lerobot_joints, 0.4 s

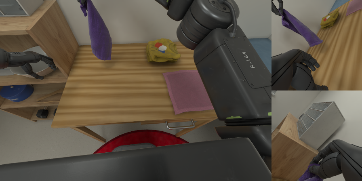R joints 104 2 -82 47 116 -43 -23, 651 152 1114, 22 43 -88, 40 78 48, 0, tips 14 33 105, 19 43 106, 2 40 105, -11 38 102, -24 39 92. L joints 125 90 -117 117 104 -55 -15, 451 326 942, 8 -6 -100, -76 65 -10, 44, tips 12 -11 104, 18 -68 106, 3 -68 105, -10 -68 102, -23 -70 92. Torso joints 604. Base. Head -6 57. Camera 123 -5 1265, 54 -6 -84, -10 -100 0
{"right_j1.pos": 103.6, "right_j2.pos": 1.7, "right_j3.pos": -81.9, "right_j4.pos": 46.9, "right_j5.pos": 116.4, "right_j6.pos": -42.6, "right_j7.pos": -23.5, "right_grip.pos": 0, "right_thumb_x.pos": 14.0, "right_thumb_y.pos": 32.5, "right_thumb_z.pos": 104.7, "right_index_x.pos": 18.9, "right_index_y.pos": 42.7, "right_index_z.pos": 105.7, "right_middle_x.pos": 1.7, "right_middle_y.pos": 40.3, "right_middle_z.pos": 105.2, "right_ring_x.pos": -10.7, "right_ring_y.pos": 38.4, "right_ring_z.pos": 102.2, "right_little_x.pos": -23.5, "right_little_y.pos": 39.5, "right_little_z.pos": 91.9, "left_j1.pos": 124.7, "left_j2.pos": 89.7, "left_j3.pos": -116.9, "left_j4.pos": 117.4, "left_j5.pos": 103.9, "left_j6.pos": -55.2, "left_j7.pos": -15.3, "left_grip.pos": 55, "left_thumb_x.pos": 12.1, "left_thumb_y.pos": -11.2, "left_thumb_z.pos": 104.4, "left_index_x.pos": 17.7, "left_index_y.pos": -68.0, "left_index_z.pos": 105.5, "left_middle_x.pos": 3.5, "left_middle_y.pos": -67.8, "left_middle_z.pos": 104.9, "left_ring_x.pos": -10.1, "left_ring_y.pos": -68.0, "left_ring_z.pos": 101.8, "left_little_x.pos": -23.4, "left_little_y.pos": -69.9, "left_little_z.pos": 92.0, "t1.pos": 604.3, "forward.pos": 0.0, "left.pos": 0.0, "turn_left.pos": 0.0, "pan.pos": -5.7, "tilt.pos": 57.3}

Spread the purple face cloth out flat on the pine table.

{"right_j1.pos": 101.6, "right_j2.pos": 6.5, "right_j3.pos": -85.6, "right_j4.pos": 56.4, "right_j5.pos": 115.0, "right_j6.pos": -37.2, "right_j7.pos": -19.8, "right_grip.pos": 0, "right_thumb_x.pos": 15.6, "right_thumb_y.pos": 57.6, "right_thumb_z.pos": 92.7, "right_index_x.pos": 15.8, "right_index_y.pos": 27.4, "right_index_z.pos": 98.6, "right_middle_x.pos": 3.7, "right_middle_y.pos": 33.0, "right_middle_z.pos": 101.2, "right_ring_x.pos": -10.6, "right_ring_y.pos": 37.9, "right_ring_z.pos": 102.6, "right_little_x.pos": -23.5, "right_little_y.pos": 39.4, "right_little_z.pos": 91.9, "left_j1.pos": 124.8, "left_j2.pos": 89.7, "left_j3.pos": -116.8, "left_j4.pos": 117.4, "left_j5.pos": 103.9, "left_j6.pos": -55.3, "left_j7.pos": -15.2, "left_grip.pos": 55, "left_thumb_x.pos": 12.2, "left_thumb_y.pos": -11.0, "left_thumb_z.pos": 104.4, "left_index_x.pos": 17.7, "left_index_y.pos": -67.6, "left_index_z.pos": 105.5, "left_middle_x.pos": 3.5, "left_middle_y.pos": -67.9, "left_middle_z.pos": 104.9, "left_ring_x.pos": -10.1, "left_ring_y.pos": -68.1, "left_ring_z.pos": 101.8, "left_little_x.pos": -23.3, "left_little_y.pos": -70.0, "left_little_z.pos": 92.0, "t1.pos": 603.8, "forward.pos": 0.1, "left.pos": -0.2, "turn_left.pos": 0.0, "pan.pos": -5.7, "tilt.pos": 57.2}
